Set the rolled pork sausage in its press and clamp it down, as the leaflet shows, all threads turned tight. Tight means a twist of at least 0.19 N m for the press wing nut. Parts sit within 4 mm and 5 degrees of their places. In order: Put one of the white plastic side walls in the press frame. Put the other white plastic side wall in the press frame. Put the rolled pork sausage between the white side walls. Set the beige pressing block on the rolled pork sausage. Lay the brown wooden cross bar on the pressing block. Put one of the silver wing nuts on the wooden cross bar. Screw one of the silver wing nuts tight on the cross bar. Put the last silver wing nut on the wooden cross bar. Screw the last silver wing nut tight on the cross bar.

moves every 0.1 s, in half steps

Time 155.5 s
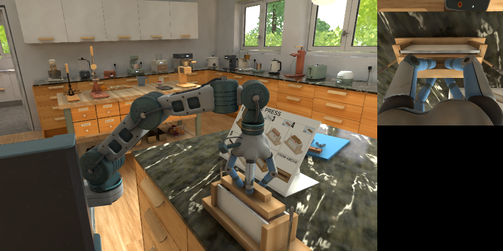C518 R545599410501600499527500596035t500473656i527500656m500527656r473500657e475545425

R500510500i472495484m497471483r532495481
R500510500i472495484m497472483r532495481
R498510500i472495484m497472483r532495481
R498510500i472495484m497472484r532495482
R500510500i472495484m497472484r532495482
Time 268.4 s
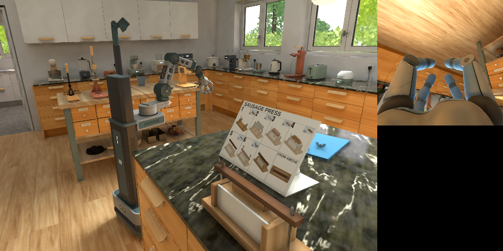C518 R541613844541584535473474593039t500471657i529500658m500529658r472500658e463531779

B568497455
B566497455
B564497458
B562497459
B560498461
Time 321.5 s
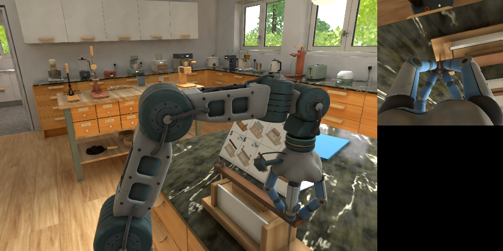C518 R563596379500600500545500589023t500478657i523500657m500521657r477500657e493530363

Ri496500500r505500500
hold
Rt500502499i497500499m500496499r503500499
Rt500506497i492500496m500490496r508500496
Rt500500501i499500500m500500501r500500501
Rt500501500i499500500m500498499r502500499
Rt500504498i495500498m500493496r507500497
Rt500503498i497500498m500495497r505500497
Rt500502499i498500499m500496498r503500499
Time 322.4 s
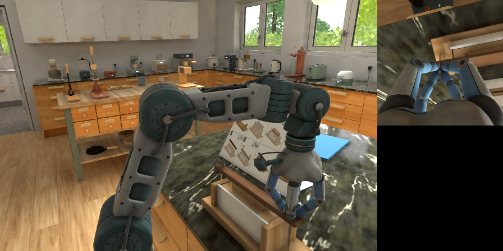C518 R563596379500600500545500589015t500483656i518500656m500517657r483500656e493530363

Ri498500499r503500499
R500500500500510500500t500503498i496500498m500494497r505500497
R500500500500520500500r506500497
R500498500500526500500
R500498500500526500500t500505498i493500497m500491496r507500497
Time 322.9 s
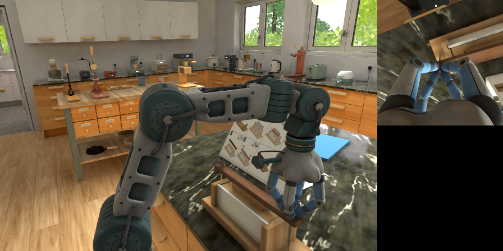C518 R563596379500600500557500582015t500482656i517500655m500517656r483500656e493530364

R498498500500526500500t500507497i491500496m500489495r510500496
R498498500500528500500t500509496i489500495m500487493r512500494
R500500500500498500500i488500494m500485492r514500493
Rt500510495m500484492
hold
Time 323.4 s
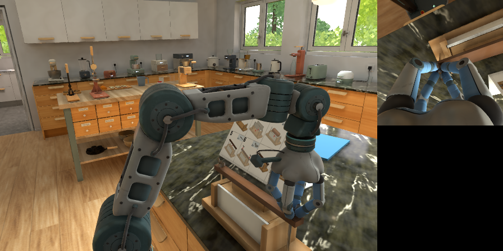C518 R563596379500600500560500580015t500483656i516500655m500517656r484500656e493530364

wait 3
Rt500506497i492500496m500489494r510500495
Rt500499499i501500499m500499498r500500498
Rt500492501i509500502m500508501r491500501
Rt500491501i510500502m500509501r490500501
Rt500492502i509500502m500510502r491500502
Ri504500501r496500501
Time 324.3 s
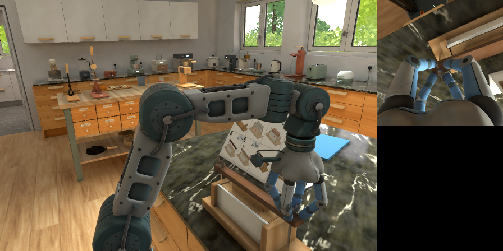C518 R564596379500600500561500579034t500473658i526500657m500526658r474500657e493530364

Rt500499500m500502500
Rt500501500
Rm500499500
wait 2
R500486500
R498472500
R498454500500500496500
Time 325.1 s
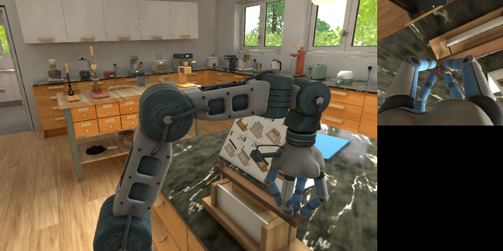C518 R563592379500600500562500579034t500474658i526500657m500527658r474500657e493530364

R498444500502498490500
R496448498505496480500
R492458496505494472500t500494500i506500500m500505500r494500500
R486468495506494466500t500482500i518500500m500517500r482500500
R484472495506494462500t500480500i520500500m500520500r480500500
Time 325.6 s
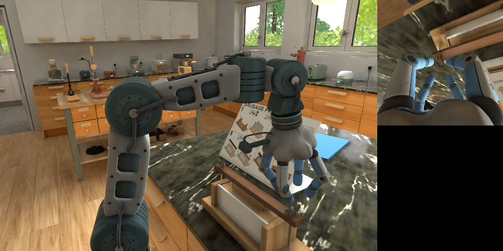C518 R562581378523597504556483581055t500462658i537500658m500536658r464500658e480526362

R482474493504494462500
R476472491502494464500
R461464484497492472500
R449458476493488482500
R451460476492488492500
